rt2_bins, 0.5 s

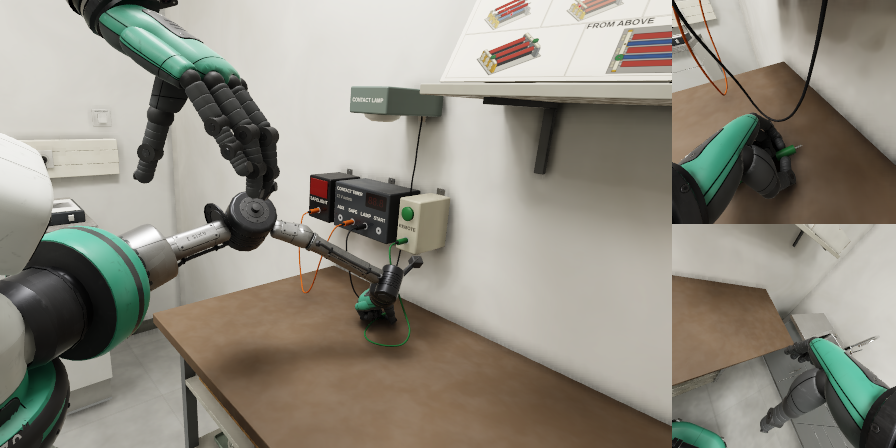R 361 50 463, 0 0 -100, 100 0 0, 96, tips 15 -12 123, 21 106 124, 4 106 125, -13 107 122, -28 104 102. L 486 722 -3, 29 36 -88, 76 -65 -1, 3, tips 18 -33 106, 18 -60 108, 7 -43 74, -10 -40 66, -21 -39 59. Base. Camera 554 -296 531, -19 94 -27, 98 21 5

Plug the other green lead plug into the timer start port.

0 128 128 128 128 128 128 0 128 128 128 128 128 128 128 128 128 128 128 128 128 128 128 128 128 129 128 128 128 255 129 126 127 128 130 126 128 128 127 128 128 126 128 128 126 128 128 128
